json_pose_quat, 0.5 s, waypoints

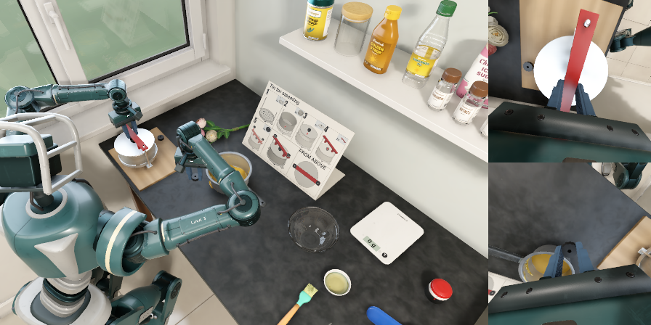R 394 -223 147, 0 0 -100, -26 96 0, 25. L 502 119 138, 0 -1 -100, -88 47 -1, 23. Base. Camera -265 -668 1091, 62 24 -75, 37 -93 1
{"right": {"position": [0.394, -0.223, 0.147], "rotation": [0.001, 0.133, -0.991, -0.002], "gripper": 0.025}, "left": {"position": [0.502, 0.119, 0.138], "rotation": [0.000, -0.514, 0.858, -0.004], "gripper": 0.023}, "base": [0.000, 0.000, 0.000]}

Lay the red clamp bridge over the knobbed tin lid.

{"right": {"gripper": 0.000}, "left": {"position": [0.502, 0.119, 0.133], "rotation": [0.001, -0.508, 0.861, -0.005], "gripper": 0.000}}
